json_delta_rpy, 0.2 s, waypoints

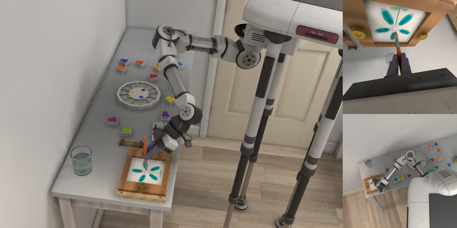R 400 570 108, 50 49 -71, -70 71 -1, 9. Base. Camera -74 1442 1099, 32 -71 -63, -89 -44 5

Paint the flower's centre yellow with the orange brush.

{"arm": {"position": {"x": 0.2, "y": 0.1, "z": -9.5}, "rotation": {"roll": 0.0, "pitch": -0.1, "yaw": 0.0}, "grip": 0.00}, "base": {"forward": 0.2, "left": 0.6, "turn_left": 0.0}}
